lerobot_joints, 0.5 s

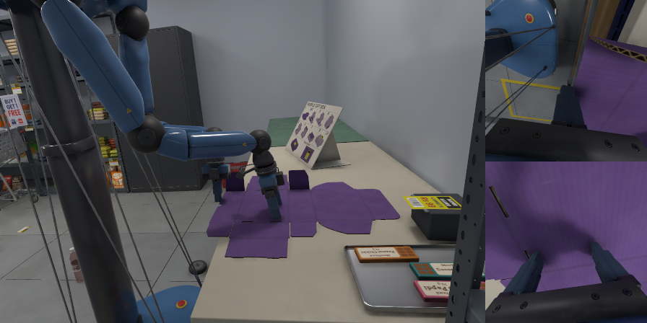R joints -21 14 69 -5 -75 30, 524 -67 817, 18 -3 -98, 15 99 0, 80. L joints -24 -12 98 11 -84 -76, 323 61 813, -4 -19 -98, 99 -15 -1, 0. Torso joints 786. Base. Camera 460 -880 1222, -4 96 -28, 100 1 -9
{"right_j1.pos": -20.8, "right_j2.pos": 14.2, "right_j3.pos": 69.4, "right_j4.pos": -5.2, "right_j5.pos": -74.6, "right_j6.pos": 30.3, "right_grip.pos": 85, "left_j1.pos": -23.6, "left_j2.pos": -11.6, "left_j3.pos": 98.0, "left_j4.pos": 11.2, "left_j5.pos": -84.2, "left_j6.pos": -75.6, "left_grip.pos": 0, "t1.pos": 785.9, "forward.pos": 0.0, "left.pos": 0.0, "turn_left.pos": 0.0}

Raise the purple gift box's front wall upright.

{"right_j1.pos": -20.8, "right_j2.pos": 14.7, "right_j3.pos": 66.5, "right_j4.pos": -5.2, "right_j5.pos": -72.6, "right_j6.pos": 30.9, "right_grip.pos": 85, "left_j1.pos": -26.0, "left_j2.pos": -11.9, "left_j3.pos": 104.6, "left_j4.pos": 6.9, "left_j5.pos": -85.6, "left_j6.pos": -72.7, "left_grip.pos": 0, "t1.pos": 785.0, "forward.pos": -0.1, "left.pos": 0.1, "turn_left.pos": 0.0}
